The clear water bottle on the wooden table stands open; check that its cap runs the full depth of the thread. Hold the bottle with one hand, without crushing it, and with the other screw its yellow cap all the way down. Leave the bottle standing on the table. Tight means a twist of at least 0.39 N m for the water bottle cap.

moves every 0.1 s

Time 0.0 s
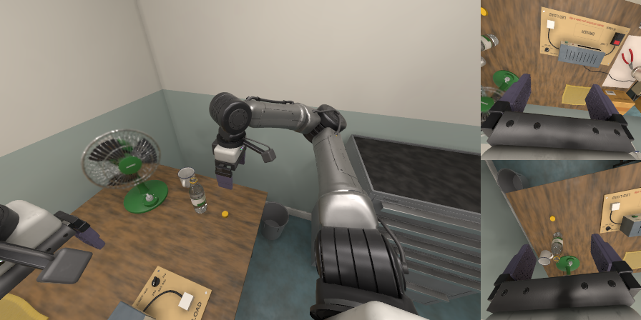C540 R495583334500600501468501405094e566561366 L438568266500600500468500405094e429535186

hold
B501500495
B504500482
B509500465
B513500449
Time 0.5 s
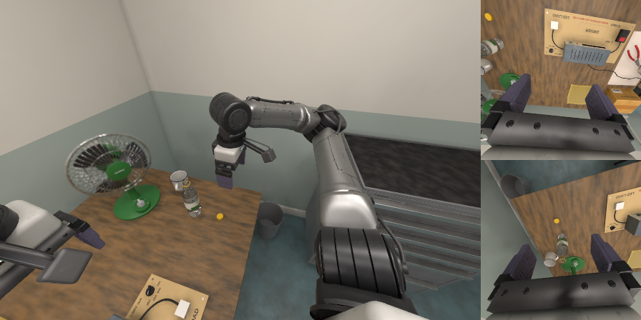C540 R495583333500600501468501405094e563561367 L438568266500600500468500405094e430535184

B516501439
B517502434
B516502434
B514503440
B511503451
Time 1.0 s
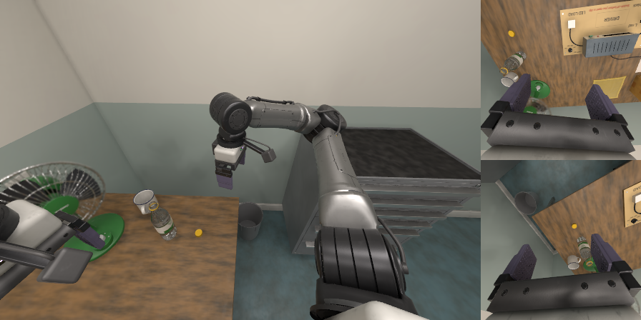C540 R495583334500600501468501405094e566562366 L438568266500600500468500405094e429535186

B508502467
B504501484
hold
hold
hold
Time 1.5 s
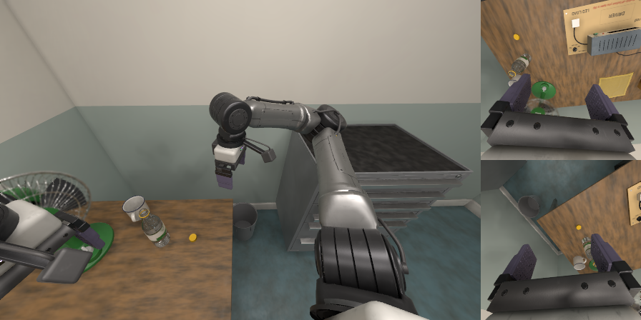C540 R495583333500600501468501405094e566561366 L438568266500600500468500405094e429535186

hold
R490500499500491500497 L496502502504504503500
R480501497500482500500e483485500 L491506504509508507500
R471504496500474500496 L487510506513512510500
R467507495500469500496 L485514509515515512500
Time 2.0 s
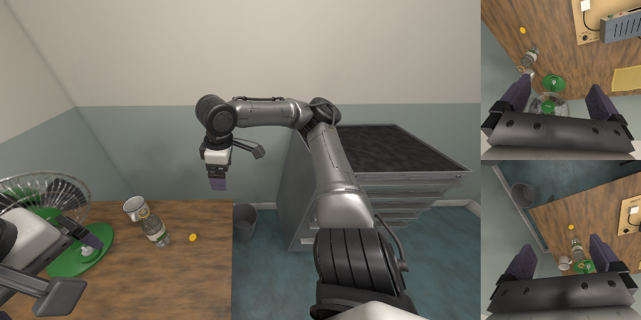C540 R486584332501600501498501400087e559556366 L434571268490598515455509411094e427537182

R467509495500466501500 L485518511516516512500
R468512496500465501496 L487522512516515512497
R470516496500465501500 L488526514517515513500
R472519496500466501496e475491497 L488529516517515513500
R474522496500466500500 L489532517516516512500
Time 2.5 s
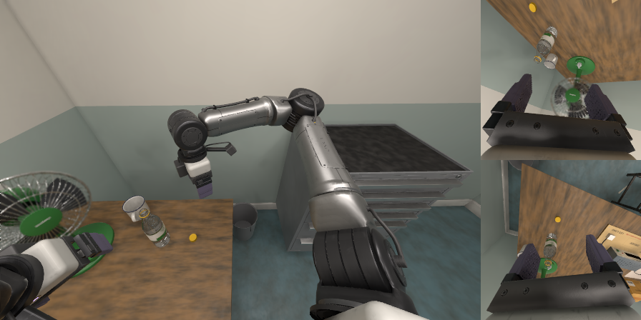C540 R469592330500600500558500419079e544549365 L427584276477585548428519433091e421550174

R476525497500466500496 L491535518516516512500e491534491
R478529497500465501500 L492538519516515512500e492537493
R480532497500466501496 L493541520516515512500e493543494
R482535498500466500500 L494542521515514512500e495547497
R483538498500465500496 L495543520514513511500
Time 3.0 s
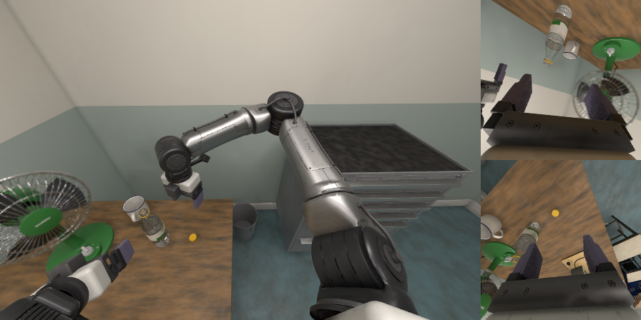C540 R459608328500600500593500464071e531551364 L423603285478564574410516459091e417571171

R485541498500465501500 L495543520514512510500
R488544498500466501496 L496543520513512509497
R490548498500466500500 L497543520512511509500e506545506
R491551499500466500496 L497543519512510509500
R493554500500466501500 L498543519511510508500
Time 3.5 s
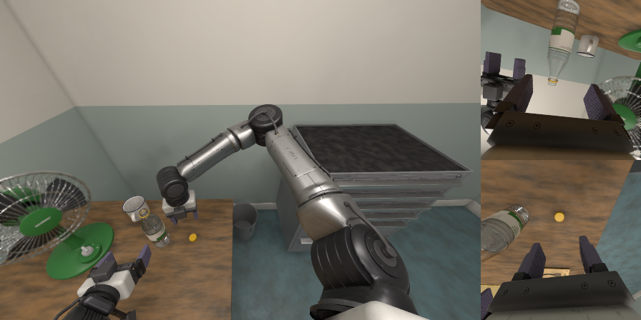C540 R452635327501600500594500534059e521560364 L422628297488539591401505485088e420597173

R496555499500467501496 L498542519510509507500
R498549500501476501500 L499536516506506505500
R498540500501486501500 L498529512503502502500
R499527500500494500500 L498520508
R500516500 L499513505
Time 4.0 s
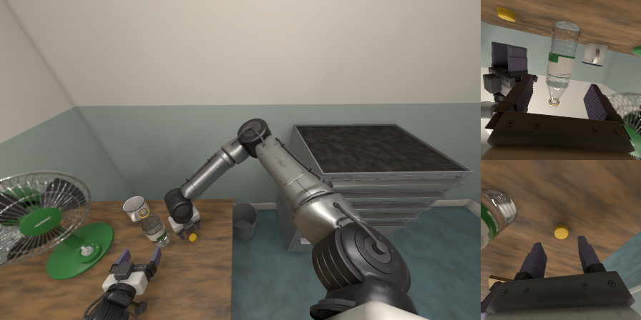C540 R451657327500600500579500562055e513571363 L421644304493530595400500492088e425613179

R500507500 L499505503
hold
hold
hold
hold
R500508500
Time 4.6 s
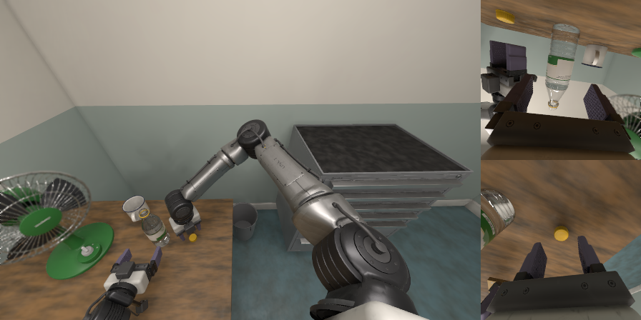C540 R451658327500600500579500561055e513572362 L421645304493531595400500492088e426614180

R501516499
R501522499e496515500
R501522499e499520499
R501519500
R500514500500500500460
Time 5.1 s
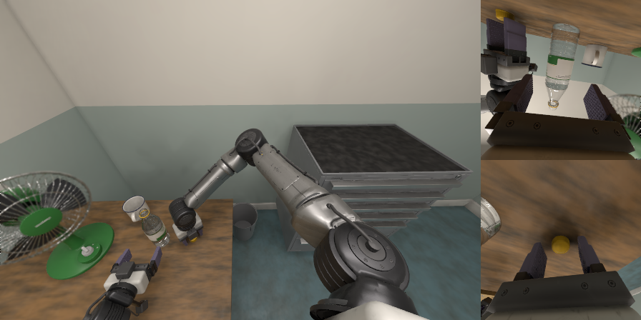C540 R451669327500600500579500561055e512580362 L421645304492531595400500492088e426614180

R499508500500500500460
R500504500500500500460 L500500500
R500502500500500501460
R500501500500500500460
R500500500500500500465
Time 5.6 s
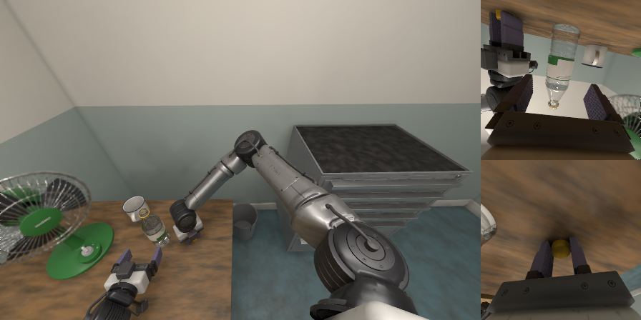C540 R451671327500600500579500561031e511581361 L421645304492531595400500492088e426614180

hold
hold
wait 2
R500484500
R499467500500499500500 L500500502500500500497
R498453500500497500500 L499502515
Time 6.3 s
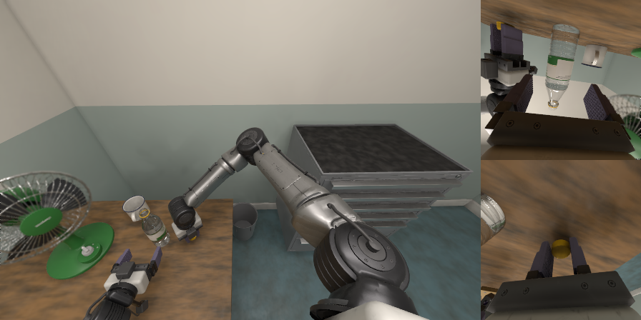C540 R451664326500600500579500562031e513578363 L421645304492531595400500492088e426614180

R497445501500494500500e510474503 L499503530
R495440501500489500500e509472502 L499503540
R493440501500484499500e506474500 L498503542500500500496
R489441499500480499500 L497502536
R484443499500477500500 L497503528499500500497
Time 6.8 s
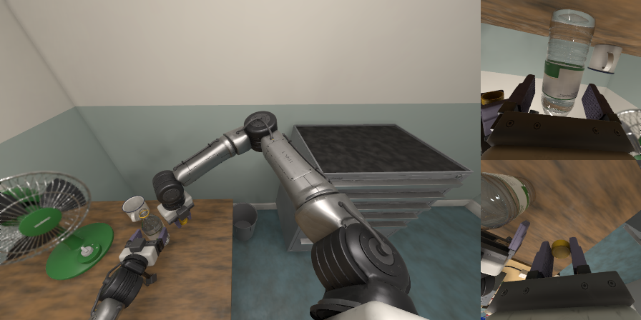C540 R447632327500600500562500578031e517564363 L420646323493530595400500493081e431610200

R478445499500474500500 L498501518
R472451499500471500500e483480490 L499500511500499500496
R464463499500469500500e474483486 L499500504
R459475499500469500500e468489483 L500500501500500500496
R461489499500473500500e468497483
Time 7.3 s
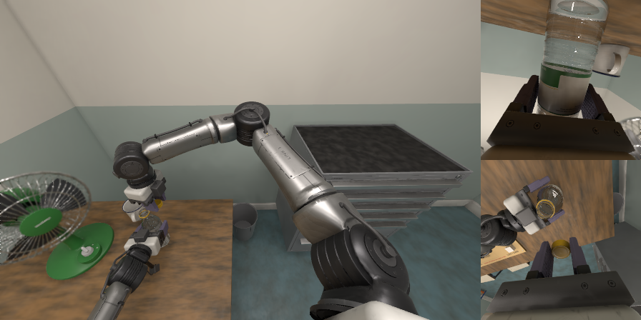C540 R431610326500600500513500599031e506556357 L419647329493531595400500492070e434608208

R467499499500479501500 L500500500500500500496
R477504500500487501500
R486504500 L501500500500500500496
R493502500
R498501500501500500500 L500500500500500500496
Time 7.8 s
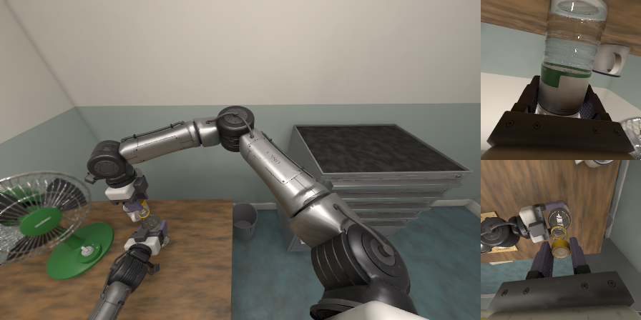C540 R420610326500600500492500600031e497557352 L419647329493531595400500492063e434608208

R500501500
L500500500500500500496
R500500500
L500500500500500500496
R500501500
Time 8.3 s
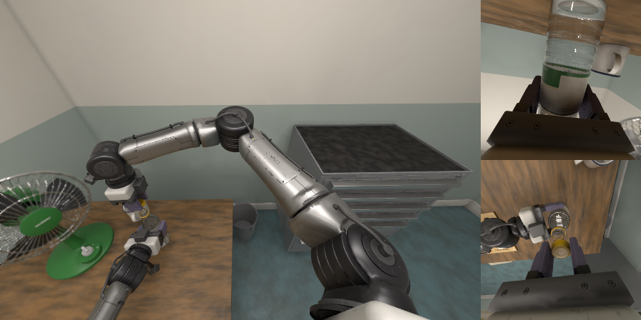C540 R420610326500600500492500600031e497557352 L419647329493531595400500492059e434608208

R500506499 L500500500500500500506
R500512497
R500515497
R500514498
R500512499
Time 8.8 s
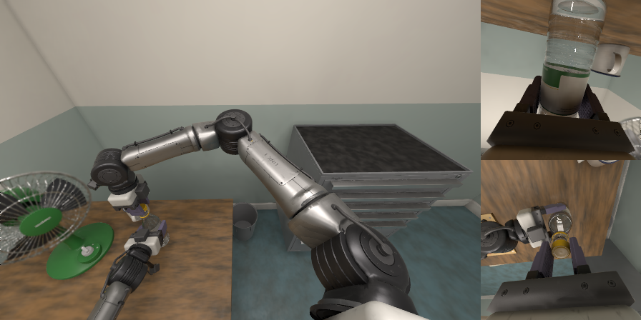C540 R419616325500600500492500600031e496560352 L419647329493531595400500492059e434608208

R500510499
R500508500
R499507500499501500500e499499499
R500504500499511500500
R500503500500524500500
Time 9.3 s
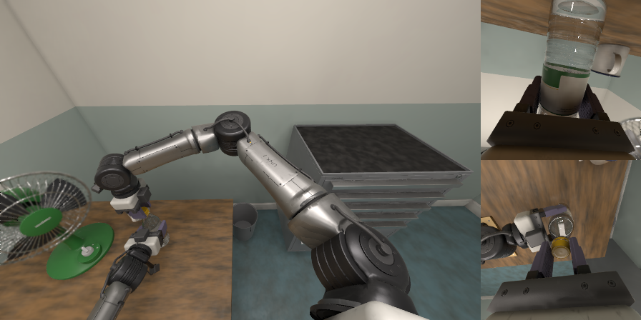C540 R419619324500600500498500600031e496560352 L419647329493531595400500492059e434608208

R501503500500538500500
R501503500500548500500e499497499
R501503500500553500500
R500503500500554500500e498496498
R500503500500555500500
